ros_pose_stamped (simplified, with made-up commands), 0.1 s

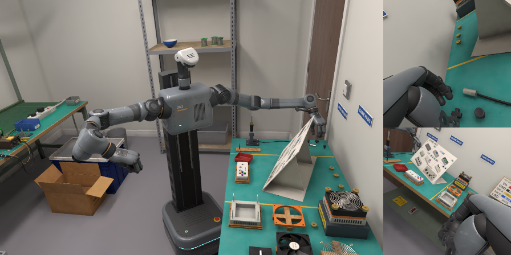R 501 -418 275, -12 15 -98, 43 90 8, 0, tips 24 44 80, 24 48 124, 6 44 75, -13 40 67. L 353 736 60, 5 0 -100, -99 9 -5, 30, tips 17 -24 124, 26 -70 125, 6 -70 125, -13 -40 67. Base. Camera 1476 -531 910, -84 33 -44, 40 91 -8
right_pose: {position: {x: 0.5007, y: -0.4181, z: 0.2746}, orientation: {x: -0.215, y: -0.972, z: -0.060, w: 0.076}}
right_gripper: {position: 0.0000}
right_thumb: {thumb_x: 0.0239, thumb_y: 0.0442, thumb_z: 0.0804}
right_index: {index_x: 0.0235, index_y: 0.0475, index_z: 0.1240}
right_middle: {middle_x: 0.0056, middle_y: 0.0437, middle_z: 0.0750}
right_ring: {ring_x: -0.0131, ring_y: 0.0402, ring_z: 0.0669}
left_pose: {position: {x: 0.3533, y: 0.7358, z: 0.0597}, orientation: {x: -0.675, y: 0.737, z: -0.018, w: 0.020}}
left_gripper: {position: 0.0304}
left_thumb: {thumb_x: 0.0169, thumb_y: -0.0235, thumb_z: 0.1239}
left_index: {index_x: 0.0257, index_y: -0.0705, index_z: 0.1251}
left_middle: {middle_x: 0.0056, middle_y: -0.0703, middle_z: 0.1249}
left_ring: {ring_x: -0.0131, ring_y: -0.0399, ring_z: 0.0669}
base: {forward: 0.0000, left: 0.0000, turn_left: 0.000}

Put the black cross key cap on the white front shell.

right_pose: {position: {x: 0.5003, y: -0.4184, z: 0.2745}, orientation: {x: -0.215, y: -0.972, z: -0.060, w: 0.077}}
right_thumb: {thumb_x: 0.0231, thumb_y: 0.0436, thumb_z: 0.0803}
right_index: {index_x: 0.0238, index_y: 0.0467, index_z: 0.1239}
right_middle: {middle_x: 0.0056, middle_y: 0.0440, middle_z: 0.0758}
right_ring: {ring_x: -0.0130, ring_y: 0.0402, ring_z: 0.0668}
left_pose: {position: {x: 0.3526, y: 0.7481, z: 0.0435}, orientation: {x: -0.677, y: 0.735, z: -0.016, w: 0.018}}
left_gripper: {position: 0.0306}
left_thumb: {thumb_x: 0.0170, thumb_y: -0.0233, thumb_z: 0.1240}
left_index: {index_x: 0.0258, index_y: -0.0705, index_z: 0.1251}
left_middle: {middle_x: 0.0056, middle_y: -0.0704, middle_z: 0.1249}
left_ring: {ring_x: -0.0131, ring_y: -0.0399, ring_z: 0.0670}
base: {forward: 0.0000, left: 0.0000, turn_left: 0.001}
